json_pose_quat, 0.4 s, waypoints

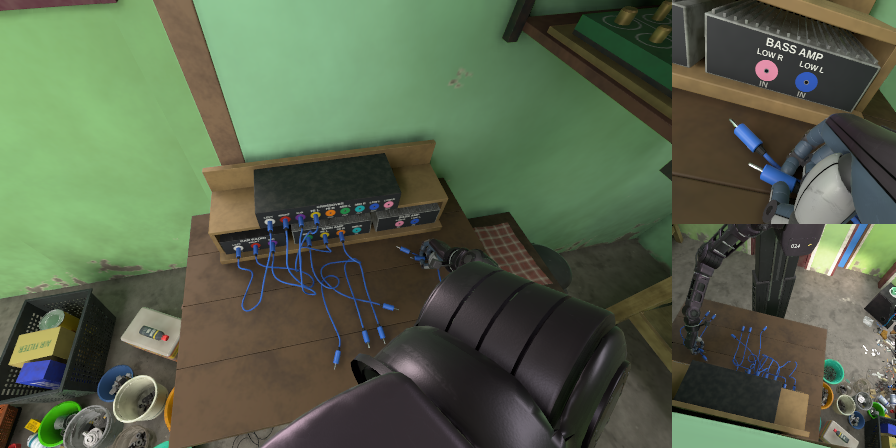R 267 -502 -1, 29 28 -91, 71 -71 1, 0, tips 15 31 89, 15 50 90, 6 36 53, -8 33 49, -18 33 44. Base. Head -41 54. Camera 104 -51 745, 45 -38 -81, -65 -76 0
{"arm": {"position": [0.267, -0.502, -0.001], "rotation": [0.076, -0.903, -0.376, -0.193], "gripper": 0.000, "thumb": [0.015, 0.031, 0.089], "index": [0.015, 0.050, 0.090], "middle": [0.006, 0.036, 0.053], "ring": [-0.008, 0.033, 0.049], "little": [-0.018, 0.033, 0.044]}, "base": [0.000, 0.000, 0.000], "head": [-0.711, 0.940]}

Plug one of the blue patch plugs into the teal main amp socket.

{"arm": {"position": [0.250, -0.514, 0.019], "rotation": [0.082, -0.903, -0.373, -0.197], "thumb": [0.016, 0.041, 0.084], "index": [0.017, 0.040, 0.086], "middle": [0.006, 0.037, 0.053], "ring": [-0.009, 0.035, 0.047], "little": [-0.017, 0.033, 0.044]}, "base": [0.000, -0.001, 0.000], "head": [-0.710, 0.940]}
